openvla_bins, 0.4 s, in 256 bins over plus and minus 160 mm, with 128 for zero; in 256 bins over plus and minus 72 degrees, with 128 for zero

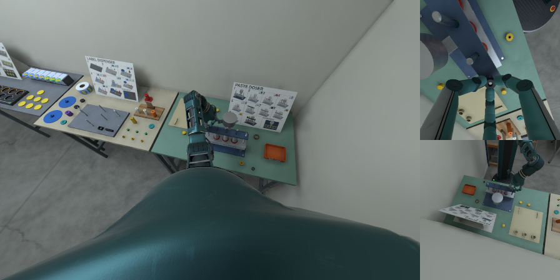R -12 -89 852, 0 49 87, -96 24 -14, 16, tips 0 -16 152, 15 9 152, -14 8 152. Base. Camera 902, 0 -49 -87

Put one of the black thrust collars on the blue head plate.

128 133 137 128 128 128 2 128 128 128 127 127 128 128 128 128 128 128 128
